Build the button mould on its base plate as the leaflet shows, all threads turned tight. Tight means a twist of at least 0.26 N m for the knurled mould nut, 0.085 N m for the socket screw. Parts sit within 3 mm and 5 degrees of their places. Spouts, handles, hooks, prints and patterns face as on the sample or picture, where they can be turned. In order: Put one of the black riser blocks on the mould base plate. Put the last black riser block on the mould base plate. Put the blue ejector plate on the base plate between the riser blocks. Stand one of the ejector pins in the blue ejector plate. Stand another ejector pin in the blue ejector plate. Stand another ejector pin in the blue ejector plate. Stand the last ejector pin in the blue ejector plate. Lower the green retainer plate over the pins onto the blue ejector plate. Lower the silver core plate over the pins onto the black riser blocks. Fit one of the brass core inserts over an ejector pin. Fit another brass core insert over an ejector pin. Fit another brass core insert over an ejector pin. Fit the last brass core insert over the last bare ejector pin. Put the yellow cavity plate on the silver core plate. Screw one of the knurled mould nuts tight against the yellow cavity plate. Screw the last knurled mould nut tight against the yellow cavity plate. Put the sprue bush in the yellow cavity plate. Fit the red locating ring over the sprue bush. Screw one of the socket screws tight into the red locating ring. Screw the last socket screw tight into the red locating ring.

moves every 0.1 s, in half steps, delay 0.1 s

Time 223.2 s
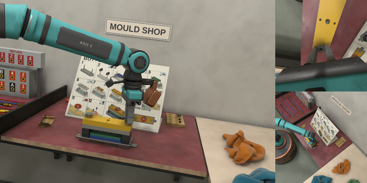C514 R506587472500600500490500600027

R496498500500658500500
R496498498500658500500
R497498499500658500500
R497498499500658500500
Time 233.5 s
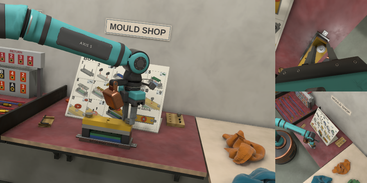C514 R506587472500600500565500424035

R497498500500354500500
R497498499499346498500
R497498499499344498500
R498496498500342498500
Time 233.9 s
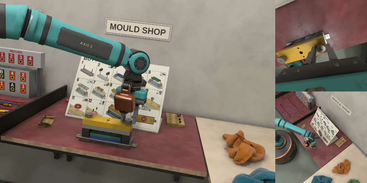C514 R506587472499600500599501485035

R498496500500342500500
R498496499500342500500
R497498501500342500500
R497498500500342500500
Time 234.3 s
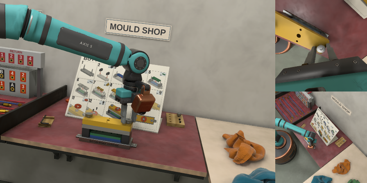C514 R506587472500600500578500563035

R497496500500342500500
R497496499500342500500
R498496499502344499500
R498498498502344500500
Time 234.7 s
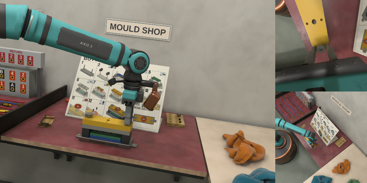C514 R506587472500600499505501600035

R496498497502344500500
R496498499500342500500
R498496499500342500500
R497496500500342500500
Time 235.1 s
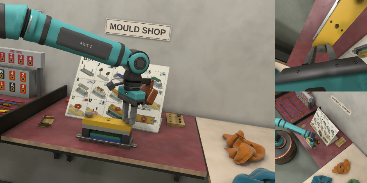C514 R506587472500600500423500564035

R497496499500342500500
R497498499500342500500
R498498498500342500500
R498498500500342500500
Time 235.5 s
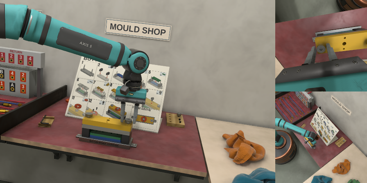C514 R506587472500600500400500496035

R498496500500342500500
R498496499500344500500
R498496499500344500500
R497496500500344500500
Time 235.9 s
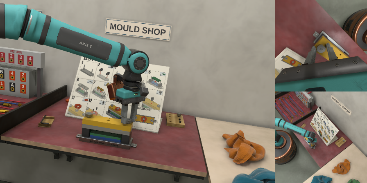C514 R506587472500600500444500417035

R497498499500350500500
R498498499500388500500
hold
R498496500498472500500
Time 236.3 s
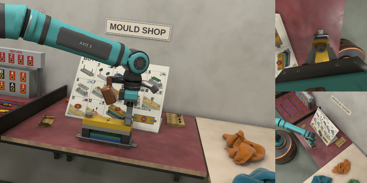C514 R506587472500600500508500400035

hold
hold
hold
R498498500500500500465
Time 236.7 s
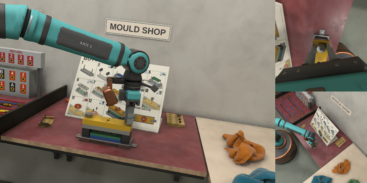C514 R506587472500600500521500402035

hold
hold
hold
R496498499500508500500
R496498499500546500500
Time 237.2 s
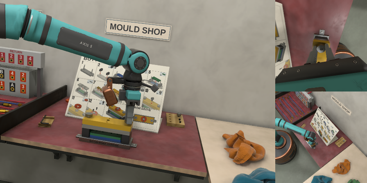C514 R506587472500600500521500402026

R496498499500590500500
R496498499500628500500
R498498500500648500500
R498498498500654500500
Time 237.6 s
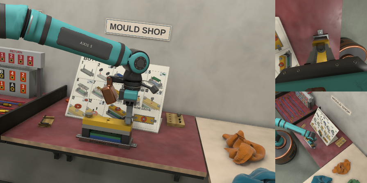C514 R506587472500600500486500401026

R497498499500658500500
R497498499502658499500
R497498500501658499500
R497498501501658498500
